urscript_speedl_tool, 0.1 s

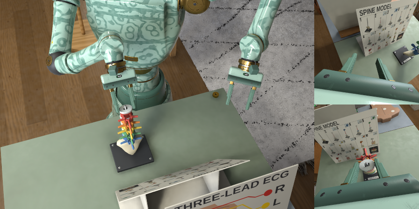R -107 919 687, 21 73 -66, -95 0 -30, 45. L 279 940 717, -20 76 -61, -95 1 32, 57. Base. Camera 1218, 0 80 60, 100 0 0

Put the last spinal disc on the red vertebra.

speedl(in_tool([0.000, 0.000, 0.000, 0.00, 0.00, 0.00]), a=5) # right
rq_move(174) # right
speedl(in_tool([0.003, 0.000, -0.003, -0.03, 0.01, -0.03]), a=5) # left
rq_move(123) # left
set_base([0.000, 0.000, 0.00])
